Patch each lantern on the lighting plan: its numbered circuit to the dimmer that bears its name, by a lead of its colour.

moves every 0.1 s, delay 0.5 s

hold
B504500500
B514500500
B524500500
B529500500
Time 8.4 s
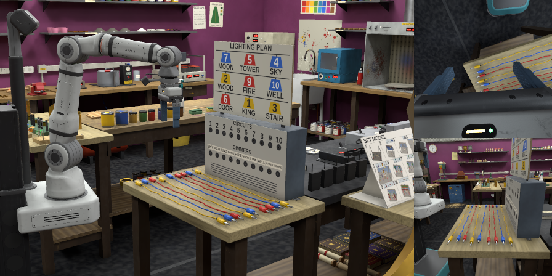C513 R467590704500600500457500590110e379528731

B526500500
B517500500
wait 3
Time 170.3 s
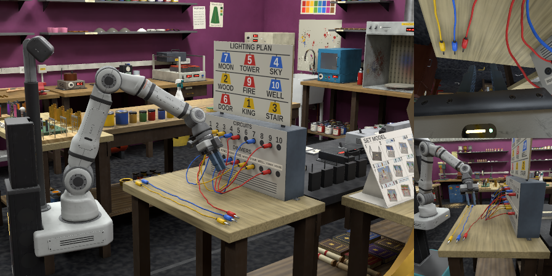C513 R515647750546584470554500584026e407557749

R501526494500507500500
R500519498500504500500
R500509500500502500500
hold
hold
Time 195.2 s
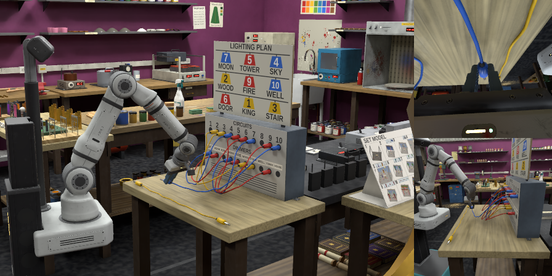C513 R455671805461582541427500431016e414561757

R539466489500520500500
R543468485500519499500
R546470483500519500500
R548472482500519500500
R548473481500519500500
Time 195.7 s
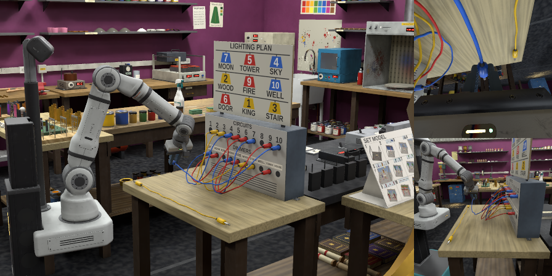C513 R465650807477582553408499461016e403556751

R548473480500518499500
R549475479500518499500
R550477479500518500500
R550479479500519500500
R550483480500520500500
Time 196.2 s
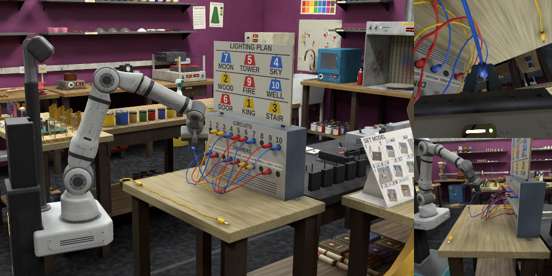C513 R488635799496582557400499494016e405557748

R548489482500520499500
R547495484500520499500
R543506487500520500500
R539518491500519500500
R530535497499517499500
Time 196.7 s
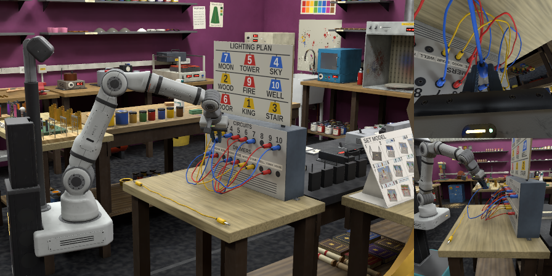C513 R514623788515582555404499527016e415560746

R521547503499515499500
R513553507500514500500
R511553508500513500500
R510546508500511500500
R510538509499510500500
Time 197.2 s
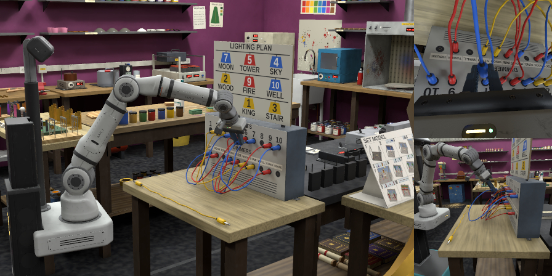C513 R535629783532582547418500557016e425566746

R510525508500508500500
R509514508500506500500
R505505504
hold
hold
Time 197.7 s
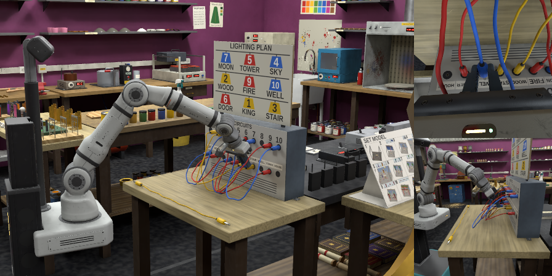C513 R541652787541582540431499573016e431570750

hold
hold
hold
hold
R504501504500501499500
